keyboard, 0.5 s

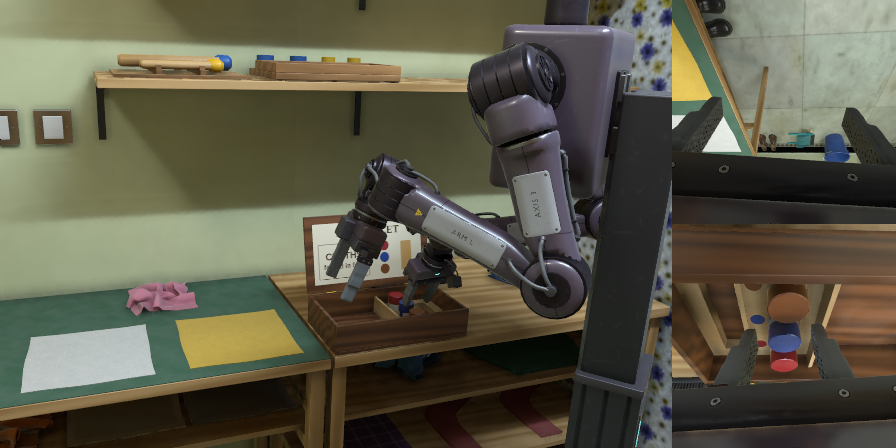R 214 573 1417, -21 90 38, -88 0 -48, 48. L 23 409 1077, -37 92 -8, 22 0 -97, 110. Base. Camera 662, 1 27 96, 100 -4 0

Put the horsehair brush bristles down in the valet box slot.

R> d47 r17 w74 k1 q18 l2 z12 L> d1 w1
